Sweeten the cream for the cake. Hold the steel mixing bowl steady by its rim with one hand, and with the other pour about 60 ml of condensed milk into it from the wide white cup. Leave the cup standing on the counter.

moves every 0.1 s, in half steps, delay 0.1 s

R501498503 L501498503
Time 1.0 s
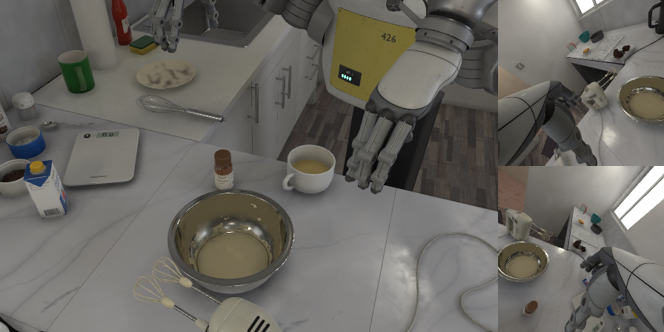C542 R473586443500600500434500425104t509490633i525612635m507613635r489613631e449566532 L543594362500600500566500575104t509510633i525388635m506387635r489387631e638585369

Rt500498500i500503499m500501500
Rt499491496i500512494m500507496r500503498
Rt498481490i500522486m500512492r500512493
Rt497477486i500525480m500520485r500522485
Rt498480485m500519484r500522483
Rt499488490i500511488r500519484
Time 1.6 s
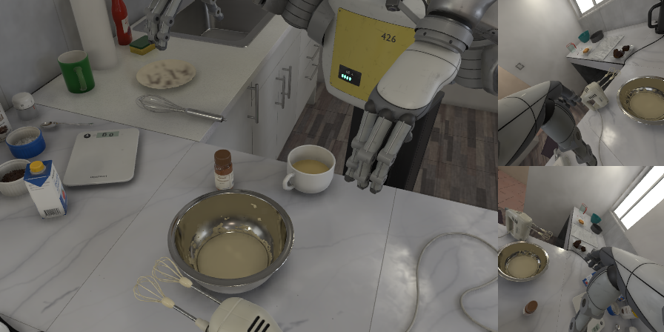C542 R473586443500600500434500425104t506469622i525635620m507629624r489629621e449566532 L543594362500600500567500575104t509510633i525388635m506387635r489387631e638585369

Rm500511491
Rr500505495
Rt500501500i500499500m500502499r500499501
R508504503498502499500t500505503i500495504m500495505r500494505 L501502503499502502500t501496501i500504501m500504500r500504500
R515510506496506499500t501506504i500492508m500490509r500491508 L498508506498506503500t501493501i500507501m500507500r500507500
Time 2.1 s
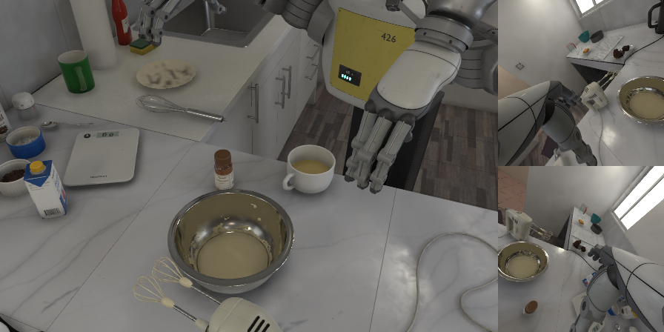C542 R473586443500600500434500425104t506462615i525642612m507642613r488643609e449566532 L543594362500600500567500575104t509510633i525388635m506387635r489387631e638585369

R530522509492512497500t500505505i500490510m500490509r500490509 L493518510497510508500t502490500i500510500m500510500r500510500
R547536513489518495500t500504506i500496504m500495504r500495504 L488528514496516512500t502490500i500510500m500511500r500511500
R563550514486522493500t500504505i500496504m500497503r500496504 L484538516494522515500t502490500i500510500m500511500r500511500
R575558518483528493500t500503502i500498501m500499500 L483546517495528518500t502490500i500510500m500511500r500511500
R581562520481530492500t499506503i500495503m500498501 L479550520494530520500t502490500i500510500m500511500r500511500
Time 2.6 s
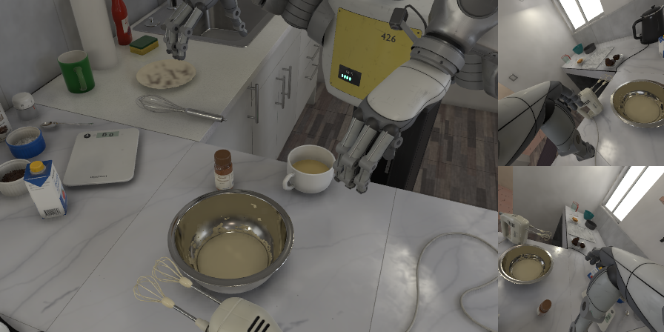C542 R484595445504599490423496437104t506470624i525632622m507631623r489632619e449567532 L539602365490599497576509564076t511495634i525403636m506403635r489403631e642591369

R582562518482530490500t500501501i500499501m500499500 L479550520494530520500t502490500i500510500m500511500r500510500
R580564519482530490500t499503502i500497502m500499501e515488440 L479552520494528520500t501497500i500504500m500505500r500505500
R580566519481532489500t499507503i500495502m500497501e528470434 L478552518495528521500t501497500i500504500m500504500r500503500
R583566521481532489500t500498499i500499500m500501500e546450427 L479552520495530521500t499500500i500501500m500501500
R584564519482532490500i500502499m500501500e563444409 L479552520494530523500t500494500i500504500m500502500
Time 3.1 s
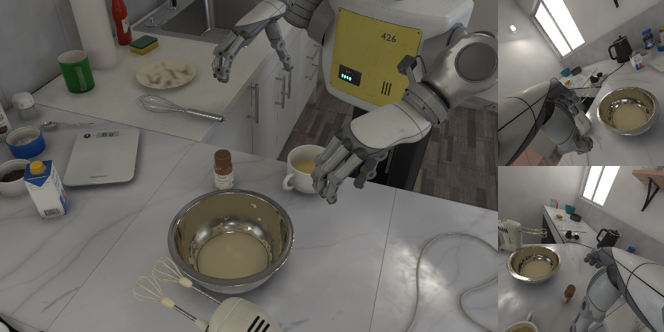C542 R505613448506595471408494462104t507477628i525626625m507628624r489631620e452563520 L532615370472596496587527541055t513485634i525414636m506415635r489414631e651603369

R584562519482532490500e578444394 L479552520494530523500t500499500i500501500r500501500
R582564518482530490500e600446384 L478552518494530520500t500497500i500502500
R576568516482530490500e610462376 L475552519494530520500t500501500i500499500
R570568512484528491500e622476380 L475552519494528520500m500499500
R557566503487522494500e609496398 L475552519494528520500
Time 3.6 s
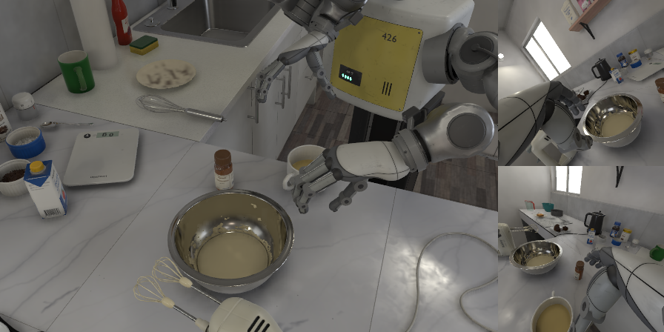C542 R524629452503589455401497487104t507472625i525629624m507630624r489631620e476548491 L526628374456590500589543516051t513483634i525416636m506416635r489415631e655618370

R539562493492516494500e578520418 L476552520492530522500
R522552489495508497500 L478548518494528520500
R508536488 L479544517496524517500
R502520494 L483532515496518512500
L489520509497512508500
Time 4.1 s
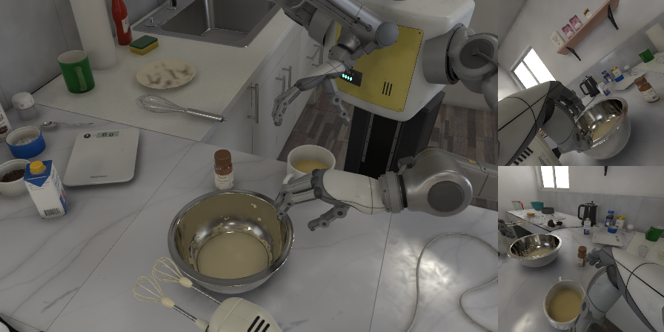C542 R534644449500586449400499500104t507472625i525629624m507630624r489631620e496552470 L519642378441580509580559490052t513483634i525415636m506415635r489415631e655628372

L495510507499506504500
L499502504501502503500
hold
R499498502
hold
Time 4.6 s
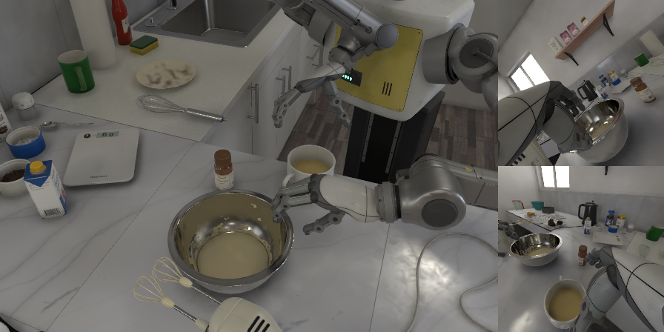C542 R534644449500586449400499499104t507472625i525629624m507630624r489631620e496553470 L518644379439578511577562487052t513483634i525415636m506415635r489415631e655628372

hold
hold
R501498506 L500496507
L499496509
hold
hold
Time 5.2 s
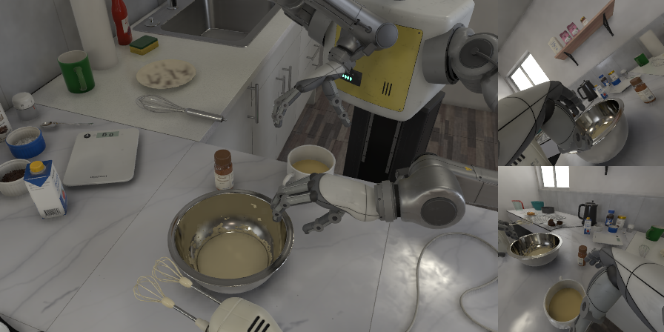C542 R534644449500586449400499499104t507472625i525629624m507630624r489631620e496553470 L518644380439578511577562487052t513483634i525415636m506415635r489415631e655629372

hold
R500504500 L499504504
R498514496i500499501m500498501r500497502 L498510503
R497528491499502497500t501504501i500496504m500495504r500494504 L495520504498500499500
R497538486 L491530506t500498500i500503500m500502500r500502500
R498548479i500495503m500496503 L488538506t501495500i500506500m500505500r500505500
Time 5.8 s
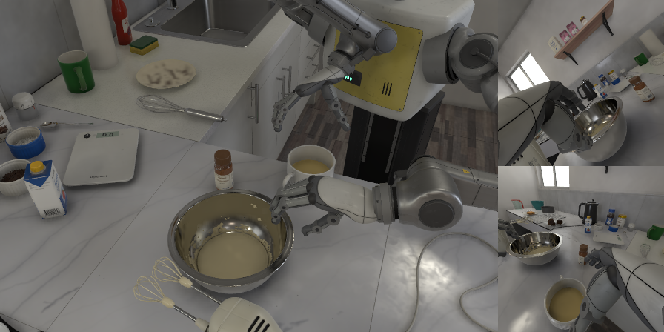C542 R533647447500586449400500500104t507473626i525628625m507628625r489628622e495555468 L517646380439579511578562487052t513483634i525415636m506415635r489415631e654631372

R498550474t500502500i500497501m500499500 L489540505m500505500r500505500
R500546476t500505502i500496502m500498501 L491538506500502500500t501496500i500506500m500505500r500505500
R501540481t500501500i500500501m500499501 L491534506t501496500i500505500m500505500r500505500
R500532486t500503501i500499500m500499500 L494526505m500505500r500505500
R500524490t500507502i500497501m500498500r500494504 L495520507t501496500i500504499m500505500r500505500
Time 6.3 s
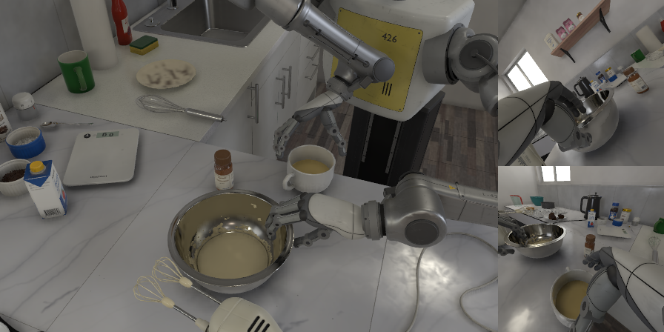C542 R533660440500586449400501500104t507479627i525623629m507624628r489625624e496566461 L515657380440579511578561486039t514478634i525423636m506422635r489421631e652637372

R500514493t500502500i500496502m500497502r500497502 L497512505t501496500i500506500m500505500r500505500
R499508497t500503502m500497503r500495503 L498508503t501496500i500506500m500505500r500505500
Rt500503502i500498502m500497503r500495503 Lt501496500i500505500m500505500r500505500
R501500503t500503502i500497502m500496503 Lt501496500i500506500m500505500r500505500
Rt500504503i500496503m500495503r500496503 Lt501496500i500506500m500505500r500505500
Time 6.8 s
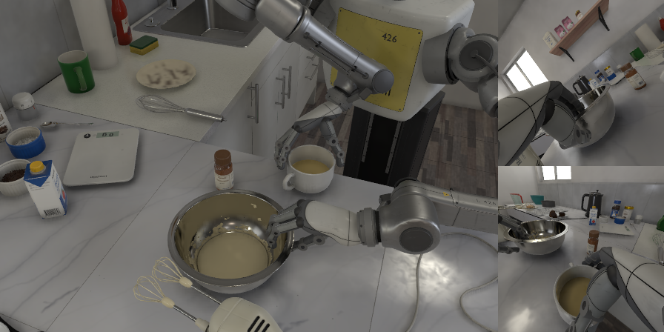C542 R533664438500586449400501500104t508483629i525619631m507620631r489619628e497569459 L514660381440579511578561486026t515472634i525431636m506430635r489429631e651640373

Rt500503502i500495503m500495503r500495502 Lt501496500i500506500m500505500r500505500
Rt501504503i500495503m500495503r500495501 Lt501496500i500506500m500505500r500505500
Rt500501500i500498501m500495502r500494501 Lt501496500i500506500m500505500r500505500
Rm500494501r500495500 Lt501496500i500506500m500505500r500505500
Rm500495500r500494500 Lt501496500i500502499m500505500r500505500
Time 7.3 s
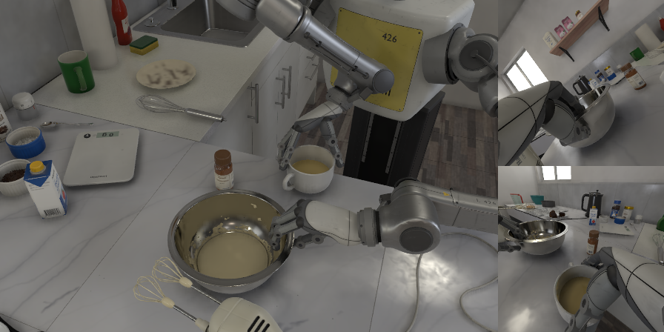C542 R533664438500586448400501500104t508482630i525617633m506613635r489611631e497569459 L514660381440579511578561486012t516466634i525439636m506438636r489437631e651640373

Rt498491496i500494502m500500499r500498500 Lt501496500m500505500r500505500
Rt498495497i500492502m500500501r500499500 Lt501496500m500505500r500504500
Rt498497498m500500501 Lt501496501r500501500
Rt499505502i499494502m500497501r500498500 Lt500497499i499503499m500501499r500502499
Rt500508504i499497501m500497500 Lt501491497i499506498m500502498r500504498
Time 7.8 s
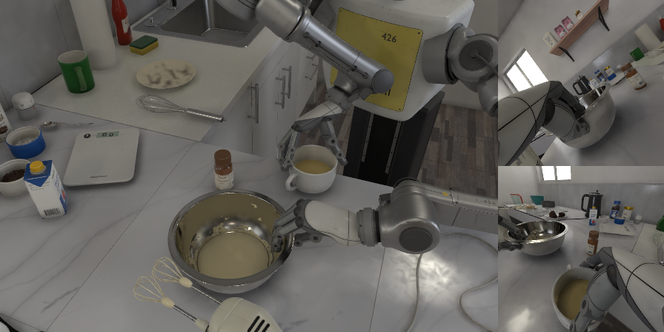C542 R533664438500586448400500500104t507473626i526610636m507611636r489607631e497569459 L514660381440579511578561486003t517461635i525441635m506444636r489442632e651640373

Rt500506503i499500500m500499500 Lt501486494i498510496m500504497
Rt499503501i499500500 Lt501485494
Rt499502500i499499500 Lt501484495i498510497m500505498
Rt499503501 Lt501485495
Rt500505502i499499500 Lt501485495
Rt500507503r500501500 Lt501484494m499504498
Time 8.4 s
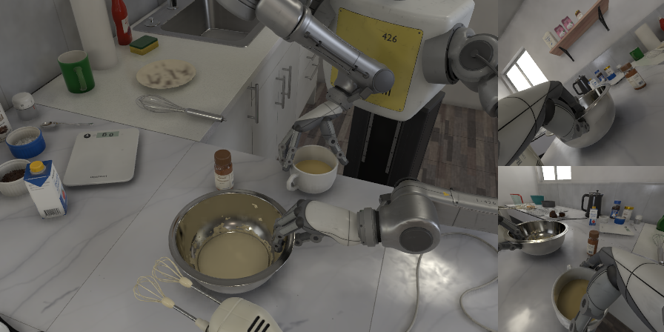C542 R533664438500586449400501500104t507474625i526610636m506609636r489605631e497569459 L514660381440579511578561486000t517460634i524443635m507445635r489442632e651640373

Rt500507503i499500500 Lt501484494m499503498
Rt500507503 Lt501484494
Lt501484494
Lt501485494
Rt500502502 Lt501485494
Rt500499499i500499500 Lt500484494
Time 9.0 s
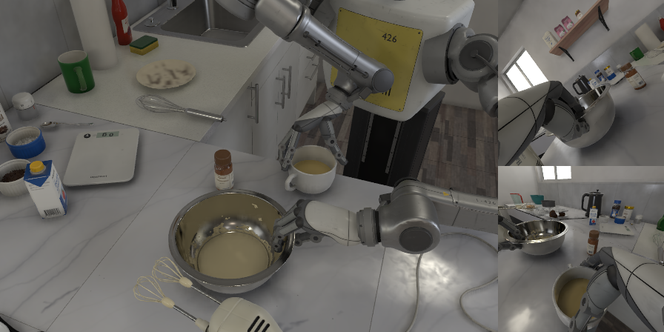C542 R533664438501586449400501500104t507475626i526613635m506609636r489606631e497569459 L514660381440579511578561486000t517460634i524443635m506445635r489442632e651640373

Ri500499500 Lt500484495m500503499
Rt500499497i500501500m500501500r500501500 Lt500484495
Rm500502500r500502500 Lt500484495
Rt500501499i499503499m500503500r500503500 Lt500484494
Rt500499498i499505497m500505498r500505500 Lt500484494
Rt500498498i499505496 Lt500484494
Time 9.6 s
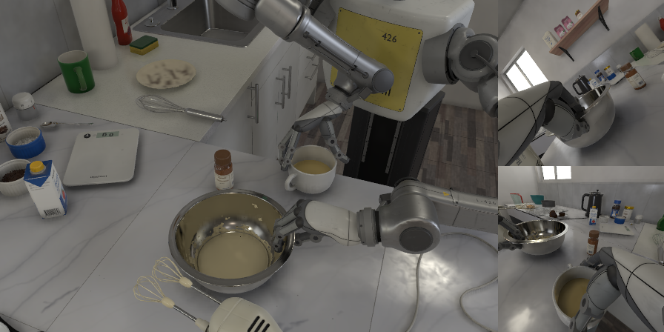C542 R533664438501586449400501500104t507471621i526614634m506611636r489608631e497569459 L514660381440579511578561486000t517460634i524443635m506445635r489443632e651640373

Rr500502500 Lt500485494
Lt500485494
Ri501500500 Lt500484494
Lt500484494
Lt500484494
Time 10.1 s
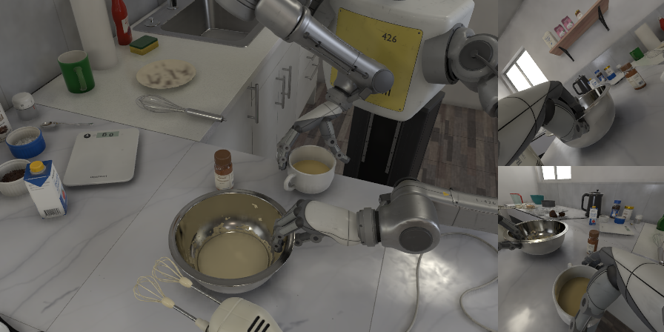C542 R533664438501586449400501500104t507470620i525619631m507615634r489611631e497569459 L514660381440579511578561486000t517460634i524443635m506446635r489443632e651640373

R503498502i500499501 Lt500484494
R506498502t500499500 Lt499484495
R507500500i499501499m500502499r500501500 Lt499485495
R507502500t500498499i499505497m500506497r500505498 Lt499484495
R506504502t500499499i499507495m500508495r500507497 Lt499484494
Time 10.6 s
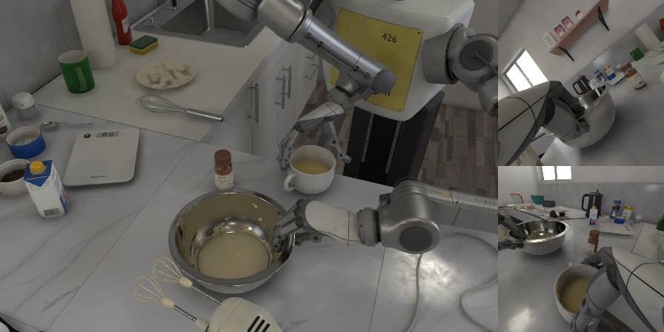C542 R534664438500586449400501500104t507469620i526617632m507615634r489612631e498569458 L514660381440579511578561486000t517460634i524443635m506446635r489443632e651640373

R503506502t500501500 Lt499484494
R501506503i500506496m500506496r500505497 Lt499484494
R499504504t500501502m500505496r500507496 Lt499485494
Rt500500502m500504497r500509494 Lt499485494
Rt500501503 Lt499484494
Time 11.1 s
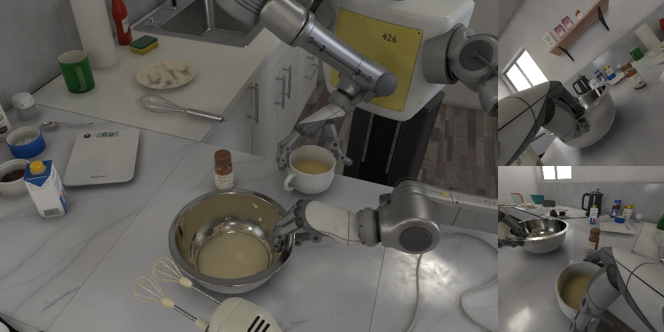C542 R535666438500586449400501500104t507469620i525626626m507625628r489621627e499571457 L514660380440579511578561486000t517460634i524443635m506446635r489443632e651640373

Rt500500502i500498502m500498502r500497502 Lt499484495m500502499
Rt500504503i500495504m500495504 Lt499484495
Rt500503501i500494504 Lt499484495
Rt501505501i500493504m500494503r500495503 Lt499484494
Rt501504501i500493504m500494504r500495503 Lt498484494
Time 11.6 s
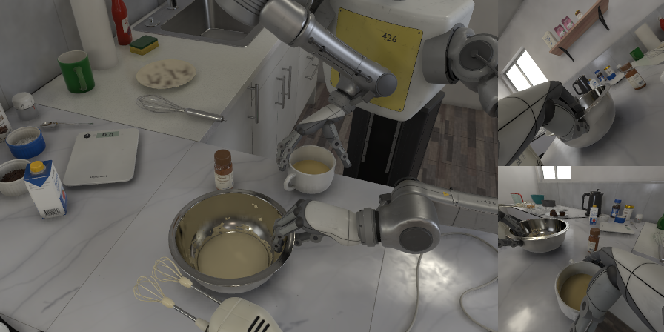C542 R535666438500586449400501500104t507474626i525623629m507623629r489622627e499571457 L514660381440579511578561486000t517460634i524443635m506445635r489442632e651640373

Rt501504501i500499500m500495503r500495503 Lt498484494
Rt501505502m500495503r500495503 Lt498485494
Rm500494503r500495502 Lt498485494
Rt501505503m500495502r500494501 Lt498485494
Rt501505503i500501500m500499500r500495500 Lt498485495
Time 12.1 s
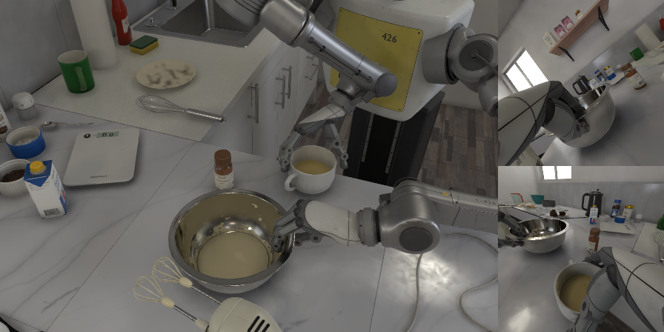C542 R535666438500586449400501500104t508481628i525620630m507616634r489614631e499571457 L514660380440579511578561486000t517460634i524443635m506445635r489443632e651640373

Rt501505503m500500499r500495500 Lt498485495
Rt501505503i500501500r500499500 Lt498485495
Rt501504503m500501500 Lt498484494
Rt500508502i499495502m500498501r500503500 Lt498484494
Rt500525503i499486504m500492501r500501501 Lt498484494
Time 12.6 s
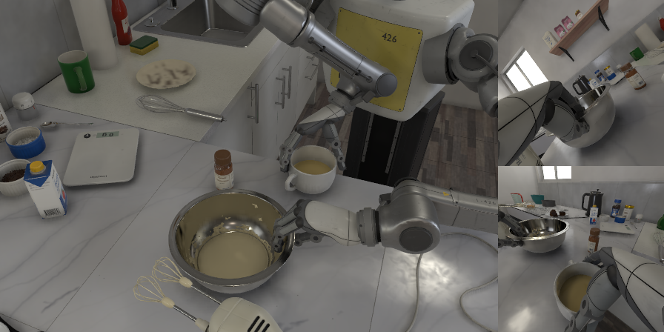C542 R535666438501586449400501500104t508485631i525622630m507615634r489611631e499571457 L514660381440579511578561486000t517460634i524443635m506445635r489443632e651640373

Rt501540502i499477505m500485501r500499501 Lt498485494
Rt500540501i499477505m500483501r500495501 Lt498485494
Rt499537500m500482501r500493501 Lt497485494
Rt499536500 Lt497485495
Rt499537500m499482501r500497501 Lt497485495
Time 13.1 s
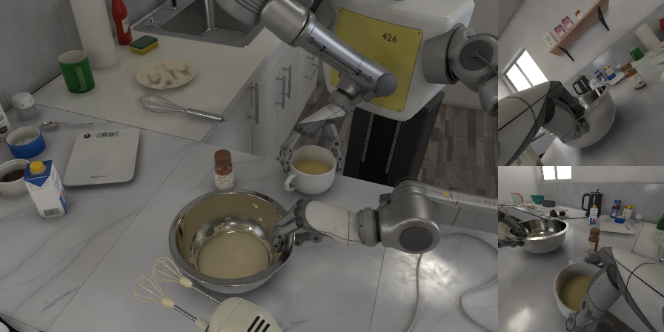C542 R535665438500586449400500500103t510495633i525614632m507614634r489611631e499571457 L514660381440579511578561486000t517460633i524443635m506445635r489443632e651640373

Rt499537500r500499501 Lt497485495
Rt498537500r500498501 Lt497484494i499508496
Rt498536500r501494501 Lt497484494
Rt498536500 Lt497484495
Rt497535500m500480501 Lt497485495r500504498
Rt497535500i498478505 Lt497485495
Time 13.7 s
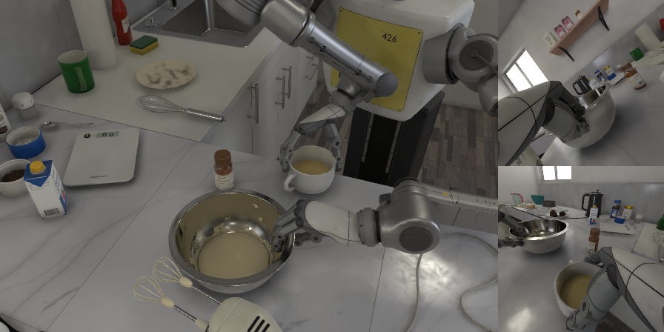C542 R535665438500586448400500500103t510496633i525616631m507615634r489612631e499571457 L514660380440579511578561486000t517460634i525443635m506445635r489442632e651640373

Rt497536500 Lt497485494
Rt497536500i498480504m499482501 Lt497485494i498508497
Rt497537500 Lt497485494
Rt497536500 Lt497485495
R499494502t496536500r501493501 Lt496485495
R499486502t496535500m500480501 Lt496485495
R494470498t496535500 Lt496485495
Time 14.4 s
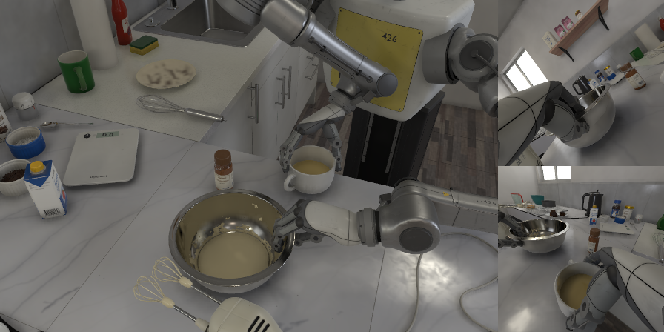C542 R535665438500586449400500500104t510496633i526616631m507615634r489612631e499571457 L514660381440579511578561486000t517460634i524443635m506445635r489442631e651640373

R489454495500498500500t495535500e480456532 Lt496485495
R479438485500496500500t495535500 Lt496485495
R468424476499494502500t495535499 Lt496485495
R457420468500492500500t495535499 Lt496485494
R448422462502492501500t494534499i499478505 Lt496485494
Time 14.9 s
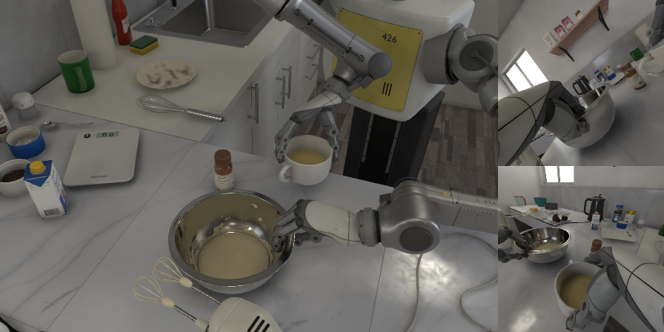C542 R530653434502586449400501498104t510496633i525616631m507615634r489612631e492560467 L514660380440579511578561486000t517460634i524443635m506445635r489442631e651640373

R440434456504490501500t494534499r501492502 Lt496485494
R435448450506490502500t494534499 Lt496485495
R429466444511488502500t494534499r501491502 Lt496485495
R424478440517488504500t493534499e458508539 Lt496485495
R424486440519488504500t493534499e470512526 Lt496485495
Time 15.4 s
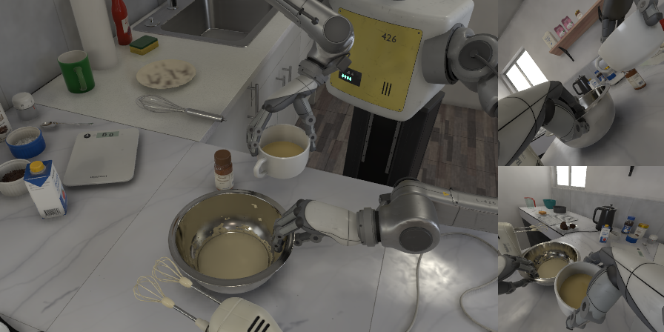C542 R515639421506589455401500488103t510497633i526617631m507616634r489613631e476553486 L514660381440579511578561486000t517460634i524443635m506445635r489443631e651640373

R427488444521490505500t493534499 Lt495485494
R435490450525492505500t493533499 Lt495485494
R441490455530494506500t492533499 Lt495485494
R451492459529494508500t492533499 Lt495485495
R459494467524496507500t492533499r502491502 Lt495485495
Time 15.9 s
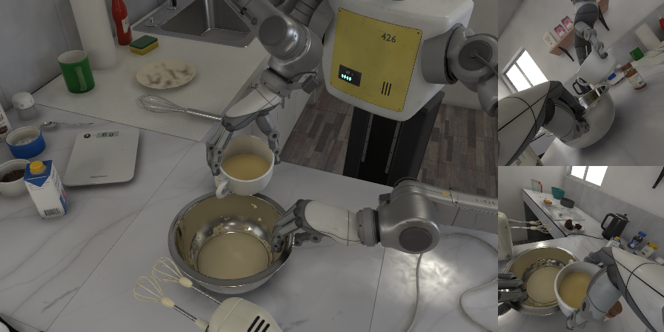C542 R498637408506596474402501480103t510497633i526617631m507616634r489613631e471557488 L514660381440579511578561486000t517460634i524443635m506445635r489443631e651640373

R472494478517498504500t492533499 Lt495486495
R482494487511498502500t492533499 Lt495485495
R492494497t491533499 Lt495485494
Rt491533499 Lt495485494
Rt491533499 Lt495485494
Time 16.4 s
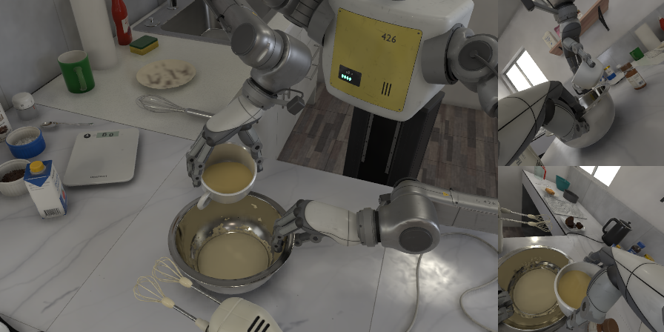C542 R489637401503600492403501477103t510497633i526617631m508616634r490613632e472559484 L514660380440579511578561486000t517460634i524443635m506445635r489443631e651640373

R502494504499500502500t491533499 Lt495486495
Rt491533499 Lt494486495
R501496503503500502500t491533499 Lt494486495r500503499
R501496503508500503500t491533499 Lt494485495
R503496499514498505500t491533499 Lt494485495i499508497
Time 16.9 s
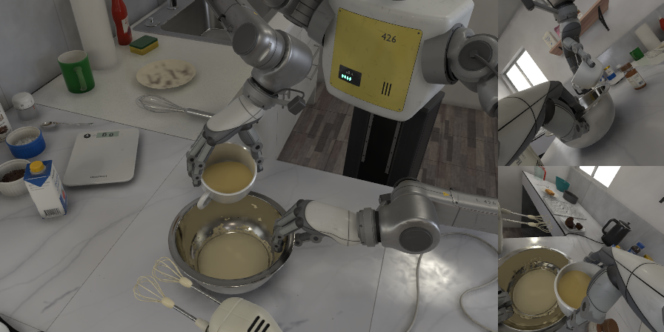C542 R489637401502600492403500477103t510497633i526617631m508616634r490613632e473559483 L514660380440579511578561486000t517460633i524443635m506445635r489443631e651640373

R504498498521496505500t490533499 Lt494485495r500504498
R504498498527496507500t490533499m499479501 Lt494485494
R502500497530496509500t490533499 Lt494486494
R503500495530496509500t490533498 Lt494486494
R503500495530498509500t490533498 Lt494486495r500503499
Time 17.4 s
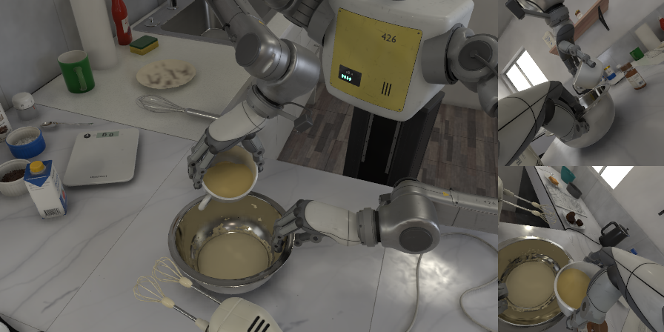C542 R489638401497599513403501475103t510497633i526617631m508616634r490613632e479561476 L514660380440579511578561486000t517460633i525443635m506445635r489443631e651640373

R505500493532500510500t490532498 Lt494486495
R503500492532500510500t490532498r501490502 Lt494485495
R503500492529498508500t489532498 Lt494485495
R503500495523498506500t489532498 Lt494485495
R501498498517500504500t489532498 Lt494486495r500504498
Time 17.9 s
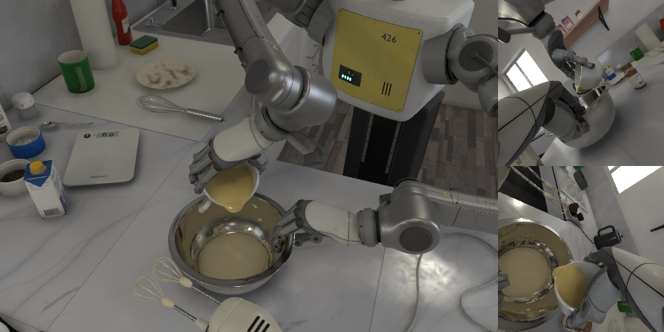C542 R490638399490591540404501474103t510497634i526617631m508616634r490613632e490566464 L514660380440579511578561486000t517460633i525443635m506445635r489442631e651640373

R502498501511500502500t489532498 Lt494486495
Rt489532498 Lt494486495
R501496503502500501500t489532498 Lt494485494
Rt489532498 Lt494485494r500503499
Rt488531498 Lt494485495
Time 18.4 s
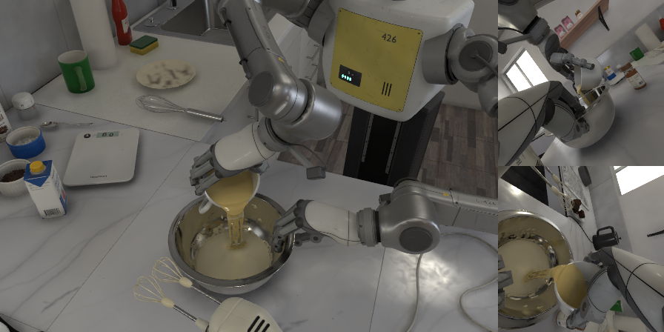C542 R490639399488587548403502474103t510497634i526617631m508616634r490613632e494568461 L514660380440579511578561486000t517460634i525443635m506445635r489443631e651640373

Rt488531498m500478501 Lt494486495
Rt488531498 Lt494486495
Rt488531498 Lt494486495r500504498
Rt488531498m499478501 Lt494486495
Rt488531498 Lt494486495m500502499
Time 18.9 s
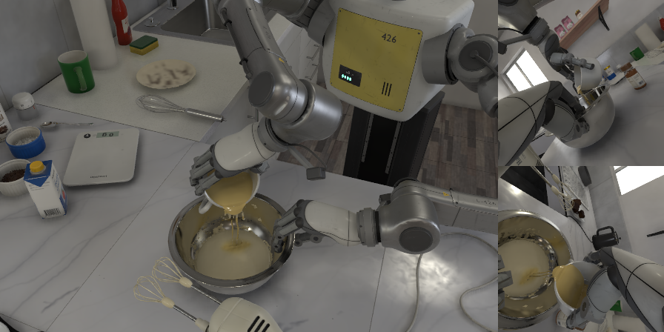C542 R490639399488587548403502474103t510497634i527617631m508616634r490613632e494568461 L514660380440579511578561486000t517460634i525443635m506445635r489443631e651640373

Rt488531498r501489502 Lt494486495
Rt488531498 Lt494486495r500503499
Rt488531498 Lt494486495
Rt488531498 Lt494486495
Rt488531498 Lt494486495
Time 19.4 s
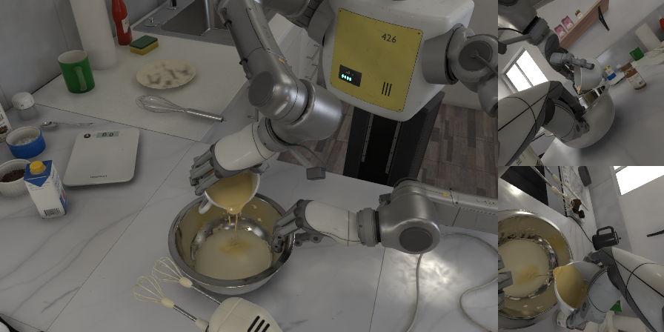C542 R490639399488587548403502474103t510497634i527617631m508616634r490613632e494568461 L514660380440579511578561486000t517460634i525443635m506445635r489443631e651640373

Rt488531498 Lt494486495r500504498
Rt488531498 Lt494486495
Rt488531498 Lt494486495
Rt488531498 Lt494486495
Rt488531498 Lt494486495
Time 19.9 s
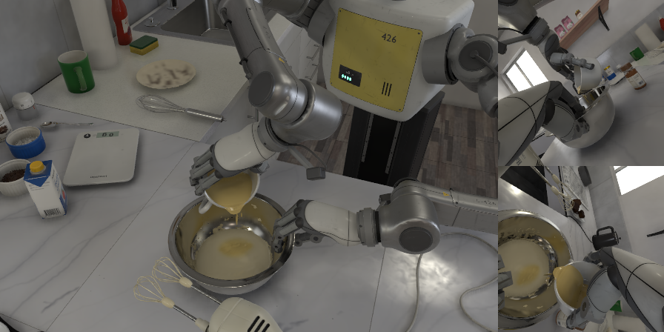C542 R490639399488587548403502474103t510497634i527617631m508616634r490613632e494568461 L514660380440579511578561486000t517460634i525443635m506445635r488443631e651640373

R499496504497500501500t488531498 Lt494486495
R501494506493500500500t489531498 Lt494486495
R499492509485500497500t489531498 Lt494486495
R499490512477500494500t489531498 Lt494486495
R495490514470500494500t489531498 Lt494486495
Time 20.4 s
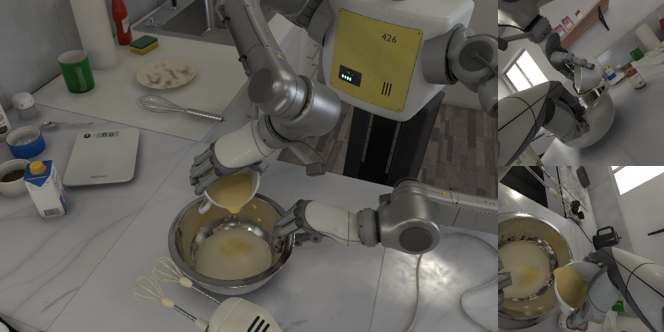C542 R490639399489589544404501474103t510497634i527617631m508616634r490613632e491567463 L514660380440579511578561486000t517460634i525443635m506445635r488443631e651640373

R497490515466500493500t489531498 Lt494486495
R497490515465500491500t489531498 Lt494486495r501503499
R498490513465500491500t489531498r502488502 Lt494486495
R498492513465500491500t489531498 Lt494486495
R499492512464500492500t489531498e464488545 Lt494486495
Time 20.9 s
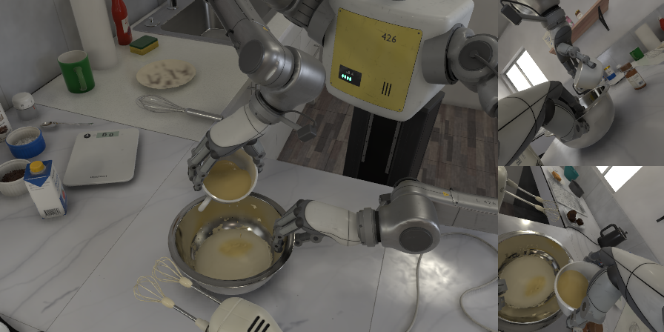C542 R489638401496599515404500473103t510497634i527617631m508616634r490613632e480561475 L514660380440579511578561486000t517460634i525442635m506445635r489443631e651640373

R499494512467502492500t489531498r501488502e469490542 Lt494486495
R499494512471500492500t489531498 Lt494486495
R499494509479500495500t489531498 Lt494486495
R500494507486500495500t489531498 Lt494486495
R501496506494500498500t489531498 Lt494486495
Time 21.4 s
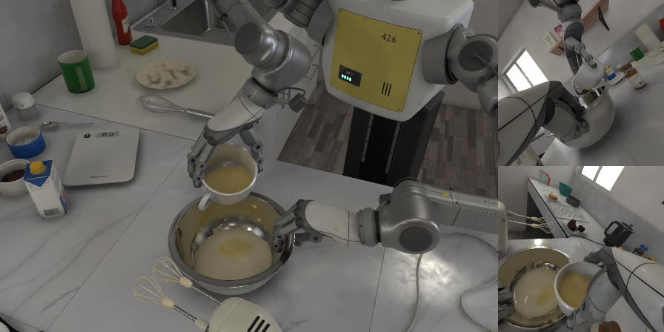C542 R489638402502599489404499473103t510497634i527617631m508616634r490613632e471558486 L514660380440579511578561486000t517460634i525442635m506445635r489443631e651640373

Rt489531498 Lt494486495
Rt489531498 Lt494486495
Rt490531498 Lt494486495
Rt490531498 Lt494486495
Rt490531498 Lt494486495
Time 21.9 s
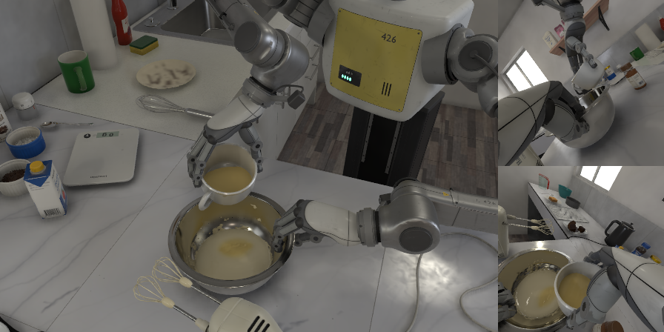C542 R489638402503599484404499474103t510497634i527617631m508616634r490613632e471558487 L514660380440579511578561486000t517460634i525442635m506445635r489443631e651640373

Rt490531498 Lt494486495
Rt490531498 Lt494486495
Rt490531498 Lt494486495
Rt490531498 Lt494486495
Rt490531498 Lt494486495
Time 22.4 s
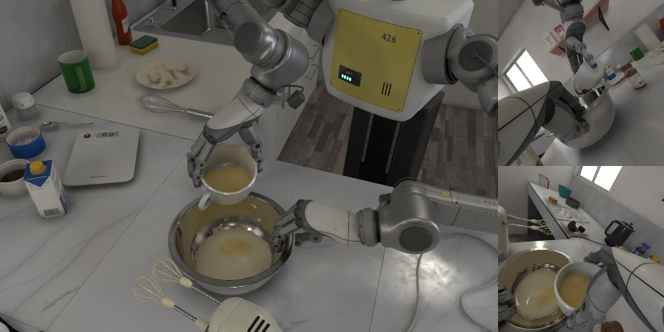C542 R489638402503599485404499474103t510497634i527617631m508616634r490613632e471558487 L514660380440579511578561486000t517460634i525442635m506445635r489443631e651640373

Rt490531498 Lt494486495
Rt490531498 Lt494486495
Rt490531498 Lt494486495
Rt490531498 Lt494486495
Rt490531498 Lt494486495
